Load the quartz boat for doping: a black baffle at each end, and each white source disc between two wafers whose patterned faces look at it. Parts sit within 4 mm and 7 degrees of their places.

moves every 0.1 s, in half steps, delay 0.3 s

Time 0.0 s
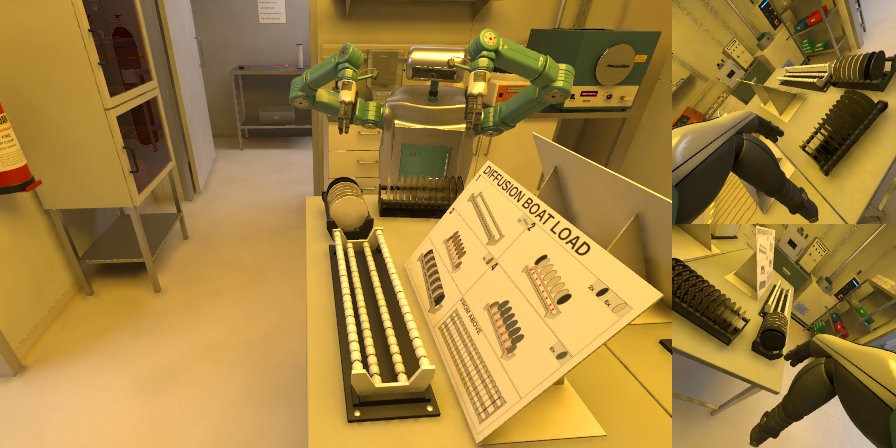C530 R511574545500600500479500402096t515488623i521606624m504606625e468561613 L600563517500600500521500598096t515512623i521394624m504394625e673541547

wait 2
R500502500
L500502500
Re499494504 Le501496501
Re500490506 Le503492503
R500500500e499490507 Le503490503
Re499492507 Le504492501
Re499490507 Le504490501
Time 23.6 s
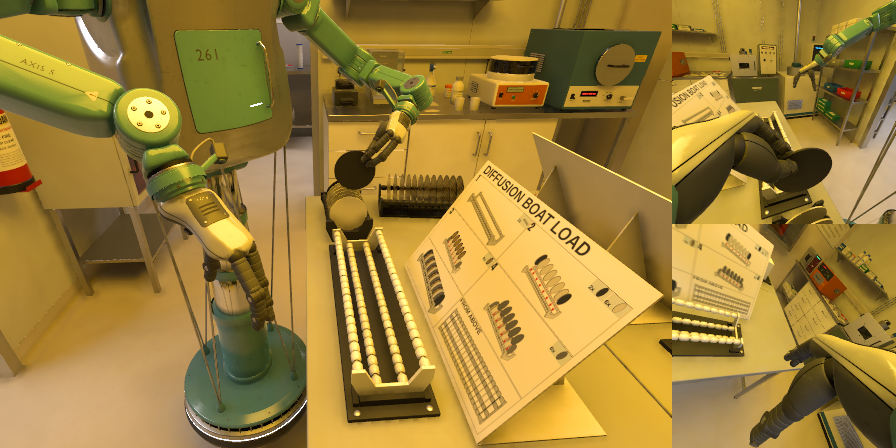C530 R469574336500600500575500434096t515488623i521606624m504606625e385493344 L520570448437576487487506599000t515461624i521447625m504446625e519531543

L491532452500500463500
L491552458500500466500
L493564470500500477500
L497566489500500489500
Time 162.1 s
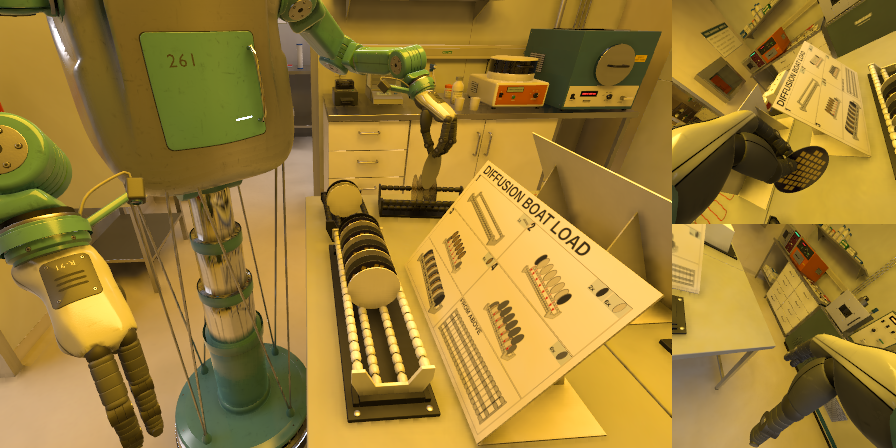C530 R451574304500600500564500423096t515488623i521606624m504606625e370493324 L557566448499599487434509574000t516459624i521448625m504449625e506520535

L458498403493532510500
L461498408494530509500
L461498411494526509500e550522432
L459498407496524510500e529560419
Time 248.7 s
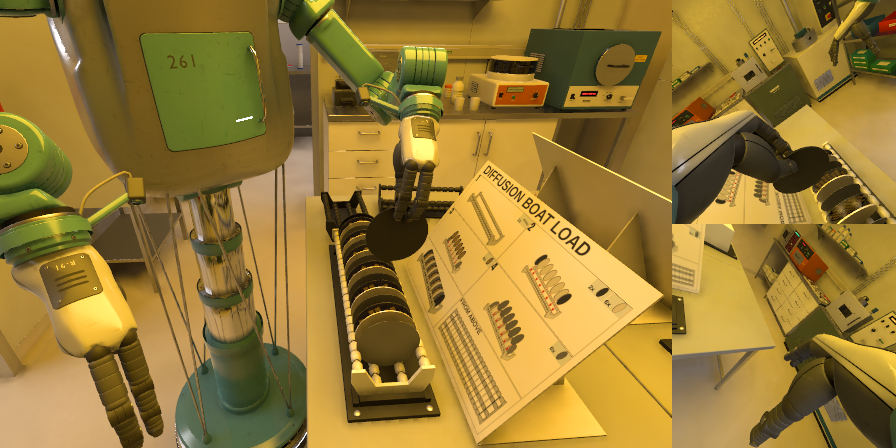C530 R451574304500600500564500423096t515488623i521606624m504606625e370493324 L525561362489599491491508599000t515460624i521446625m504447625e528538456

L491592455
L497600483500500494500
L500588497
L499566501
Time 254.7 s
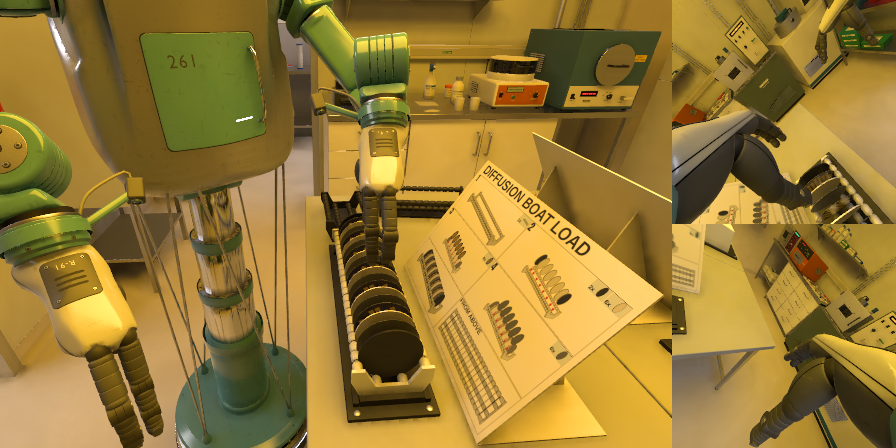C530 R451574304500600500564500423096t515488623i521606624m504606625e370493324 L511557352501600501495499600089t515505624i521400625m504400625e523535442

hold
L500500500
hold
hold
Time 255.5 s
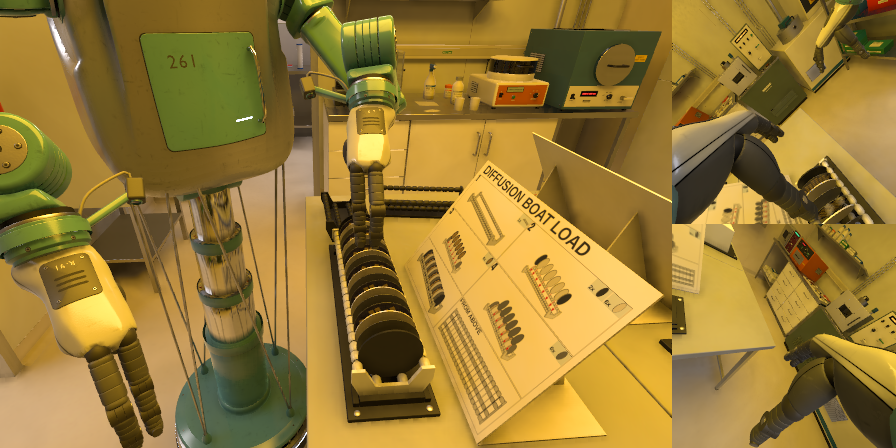C530 R451574304500600500564500423096t515488623i521606624m504606625e370493324 L509555353500600500495500600096t515512623i521395624m504394625e523536442

hold
hold
hold
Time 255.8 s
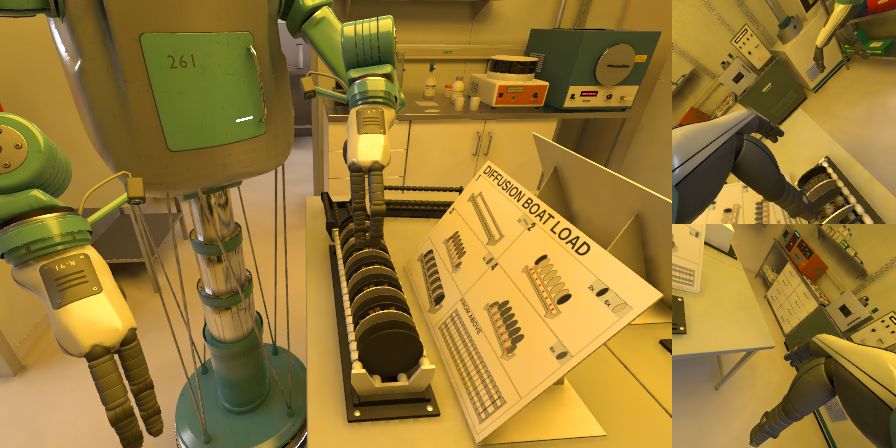C530 R451574304500600500564500423096t515488623i521606624m504606625e370493324 L510555353500600500495500600096t515512623i521395624m504394625e523536442

hold
hold
hold
hold
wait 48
done
